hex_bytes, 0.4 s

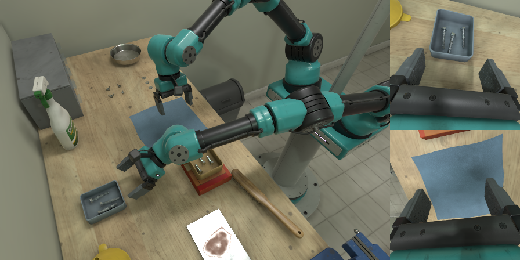R -55 596 626, 14 96 -26, -87 -1 -49, 94. L -182 668 377, -76 50 -41, -48 -1 88, 94. Camera 732, 2 76 65, 100 -2 0

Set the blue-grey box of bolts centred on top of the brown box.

7FF80080080080080000C7DE7F082F800800800000
